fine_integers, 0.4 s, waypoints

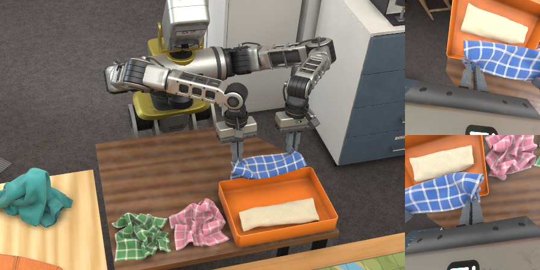R 485 58 961, 17 3 -98, -1 -100 -3, 3. L 490 232 961, 17 -4 -98, -3 -100 4, 7. Base. Camera 1632 -407 2164, -71 22 -67, 28 96 2
48507,5763,96055,-31028,129,-2680,324,49043,23241,96074,30897,-435,2672,701,0,0,0

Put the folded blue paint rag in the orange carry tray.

55529,6878,93656,-30534,336,-6265,86,56481,24748,93741,30331,-811,6198,464,-6,-2,-1
